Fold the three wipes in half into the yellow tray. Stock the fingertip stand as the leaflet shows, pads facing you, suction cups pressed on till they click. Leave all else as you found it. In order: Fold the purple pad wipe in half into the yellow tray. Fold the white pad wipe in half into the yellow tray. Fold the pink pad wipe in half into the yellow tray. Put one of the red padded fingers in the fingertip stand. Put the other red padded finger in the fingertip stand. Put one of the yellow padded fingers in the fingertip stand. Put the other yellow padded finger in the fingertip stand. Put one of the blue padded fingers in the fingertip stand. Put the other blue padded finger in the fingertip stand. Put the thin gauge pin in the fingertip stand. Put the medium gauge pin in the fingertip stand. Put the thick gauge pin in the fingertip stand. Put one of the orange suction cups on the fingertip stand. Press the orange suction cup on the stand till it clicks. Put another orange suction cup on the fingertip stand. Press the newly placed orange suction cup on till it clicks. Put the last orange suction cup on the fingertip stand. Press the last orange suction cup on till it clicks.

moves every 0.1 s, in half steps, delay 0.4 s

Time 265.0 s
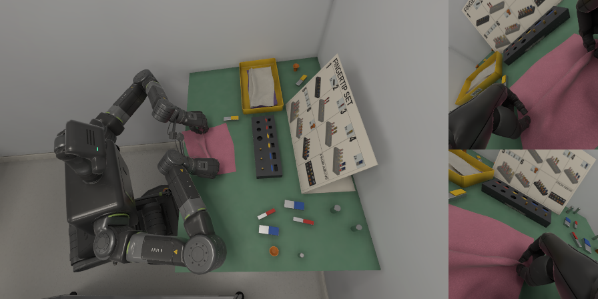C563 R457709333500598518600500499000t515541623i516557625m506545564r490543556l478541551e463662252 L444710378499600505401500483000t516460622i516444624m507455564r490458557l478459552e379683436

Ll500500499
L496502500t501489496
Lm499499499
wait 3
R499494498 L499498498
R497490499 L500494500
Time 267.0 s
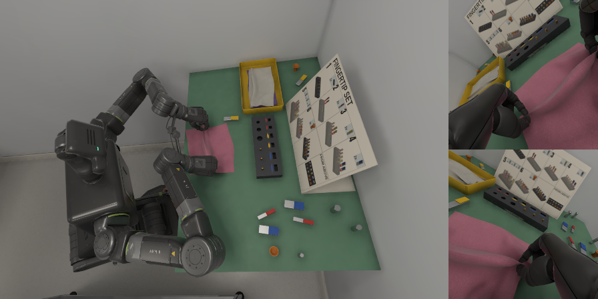C563 R456702333501598519600498503000t515541623i516557625m506545564r490543556l478541551e462658251 L447703379501600503401501488000t516460623i517445624m506455562r490457556l478458551e379680436

R496490498 L504490500
R496492498502498499500 L504492500499502498500
L503492498499502498500
R497494499 L503494501
L500496500
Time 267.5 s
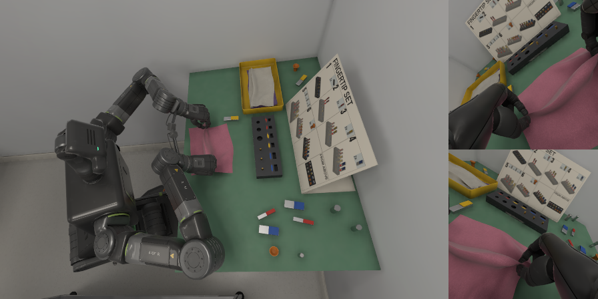C563 R456700333501598520600498506000t515541623i516557625m506545564r490543556l478541551e462658249 L449701379502600503400502491000t516460623i517445624m506455562r490457556l478458551e379680436

hold
hold
hold
L499498498
hold
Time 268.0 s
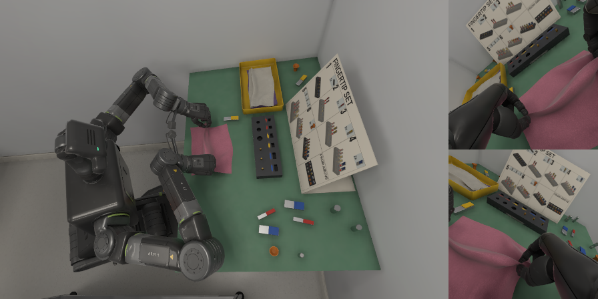C563 R455699333501598521600497506000t515541623i516557625m506545564r490543556l478541551e462657249 L450699380503600502400503493000t516460623i517445624m506455562r490457556l478458551e379680436

R499498498
R499492498501500497500 L499492498
R499478498 L502478499499502498500
R497462499501500497500 L504462500501504497500
R497450499501500497500e492472498 L507448500501504497500
R497444499501502497500e490466499 L507440500501504497500
R498436501502502496500e486462499 L509434504500504496500
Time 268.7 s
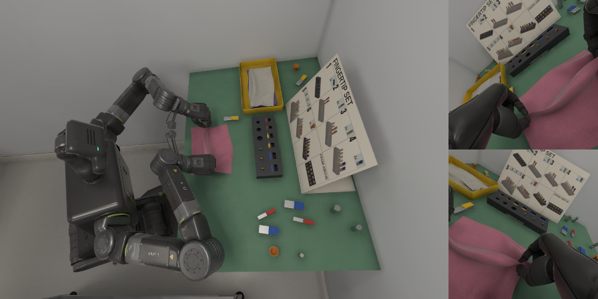C563 R456699333502598521600497506000t515541623i516557625m506545564r490543556l478541551e462657249 L450699380503600502400503492000t516460623i517445624m506455562r490457556l478458551e379680436

R499432505502502496500e479448501 L510430508501504495500
R499434514504502495500e477446504 L512432516501504495500
R503436524503502493500 L512434523501504495500
R505440536503502493500 L514440536503502493500
R506446545505502492500 L513444546505502492500e486476504
